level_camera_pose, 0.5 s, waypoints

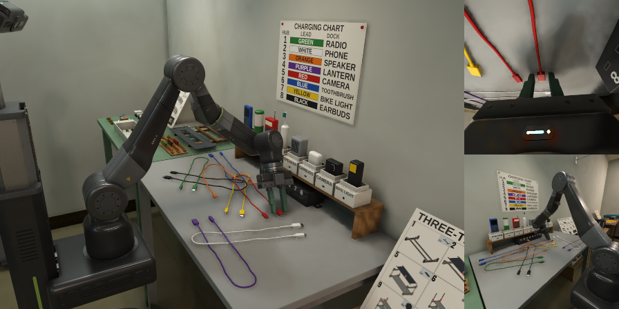R 161 593 1062, 14 88 -45, 95 0 31, 28. Base. Camera 610, 0 36 93, 100 -1 0
R540648516514588455595500531028 B500500500

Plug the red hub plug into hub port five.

R540648516514588455595500531000
